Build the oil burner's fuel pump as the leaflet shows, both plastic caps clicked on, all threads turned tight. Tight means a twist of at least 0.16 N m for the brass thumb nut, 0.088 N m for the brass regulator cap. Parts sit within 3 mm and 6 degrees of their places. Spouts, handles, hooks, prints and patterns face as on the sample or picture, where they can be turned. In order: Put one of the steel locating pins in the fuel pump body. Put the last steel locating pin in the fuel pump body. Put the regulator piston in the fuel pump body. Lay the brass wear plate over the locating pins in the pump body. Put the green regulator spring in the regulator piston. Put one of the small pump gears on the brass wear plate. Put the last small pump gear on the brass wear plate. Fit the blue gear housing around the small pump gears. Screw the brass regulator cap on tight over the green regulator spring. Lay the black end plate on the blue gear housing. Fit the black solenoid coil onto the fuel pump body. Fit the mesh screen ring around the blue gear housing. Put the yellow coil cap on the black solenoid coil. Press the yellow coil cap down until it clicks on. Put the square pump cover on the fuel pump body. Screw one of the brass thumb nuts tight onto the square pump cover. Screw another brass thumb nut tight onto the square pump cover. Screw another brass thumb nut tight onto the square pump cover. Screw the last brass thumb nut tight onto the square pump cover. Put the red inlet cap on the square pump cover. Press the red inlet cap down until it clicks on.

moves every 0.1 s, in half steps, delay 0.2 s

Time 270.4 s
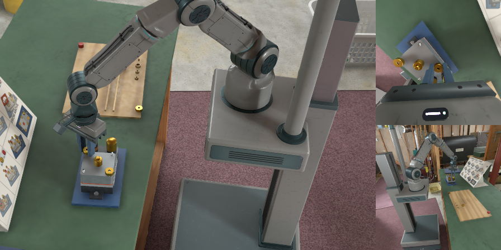C543 R448800533501600502422500562021e512686554

R500506500499618498500
R500506500499618498500
R500506500499618498500e518514468
R500506500499620498500
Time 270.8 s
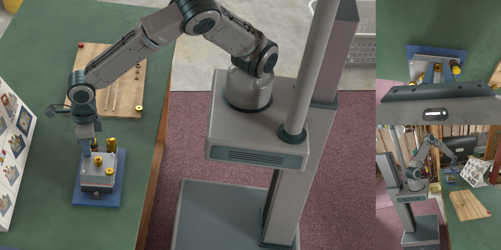C543 R448800533502600500491500600021e516689547

R500506500499618498500
R500506500499618498500
R500506500499618498500e521518465
R500506500499618498500
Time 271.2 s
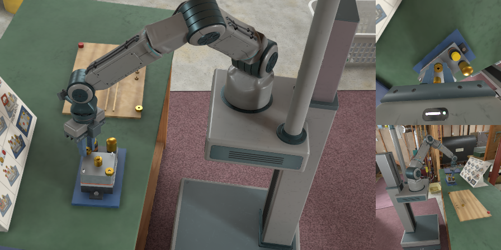C543 R448800533501600499567500574021e519692540

R500506500499618498500
R500506500499618498500e521524465
R500506500499620498500
R500506500500620500500
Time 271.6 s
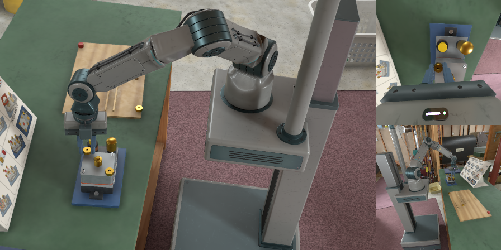C543 R449800533500600498600500502021e523695534

R500506500499618498500e521532465
R500506500499618498500
R499506498499610498500
R499506498499572498500
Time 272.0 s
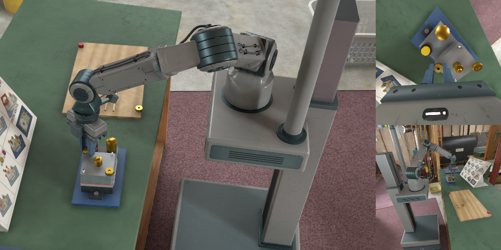C543 R449800533498600498570500428021e527701526

R500506500499530498500
hold
R500506500500502500500
hold
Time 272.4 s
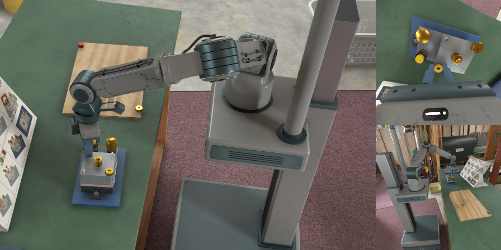C543 R449800533497600499534500406021e530705522

hold
R500506500499494498510
R500506500500482500500
R500506500500446500500
R500502500500408500500e489474523
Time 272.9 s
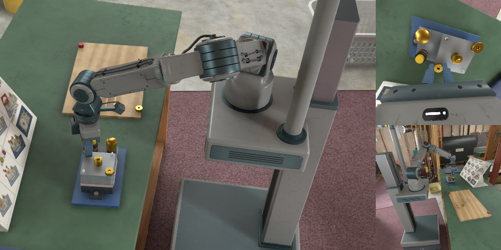C543 R449800533497600499535500406023e530705523

R500500500500388500500
R500502500500384500500
R501502497498384501500
R500500500498382501500e483470534
